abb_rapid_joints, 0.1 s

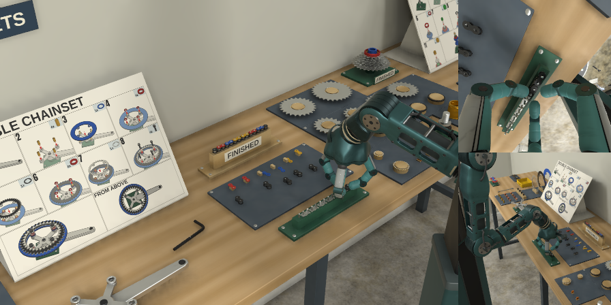R joints -58 -14 121 -11 -68 -164, 242 227 34, 0 0 -100, -73 -68 0, 22, tips 0 -20 136, 17 10 136, -17 10 136. Torso joints 795. Base. Camera -808 364 843, 82 9 -56, 9 -100 -3
MoveAbsJ [-58.4,-14.4,120.9,-10.9,-67.7,-163.8], vmax, fine, tool0;
g_MoveTo 22.3;
Set_thumb [0.0,-19.5,136.2];
Set_index [16.8,9.7,136.3];
Set_middle [-16.8,9.7,136.2];
Set_torso [794.9];
Set_base [0.0,0.0,0.0];

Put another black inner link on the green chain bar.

MoveAbsJ [-58.8,-12.8,120.6,-14.0,-70.1,-159.2], vmax, fine, tool0;
g_MoveTo 22.6;
Set_thumb [0.0,-18.8,136.2];
Set_index [17.1,9.5,136.2];
Set_middle [-17.1,9.5,136.2];
Set_base [-0.3,0.0,0.0];
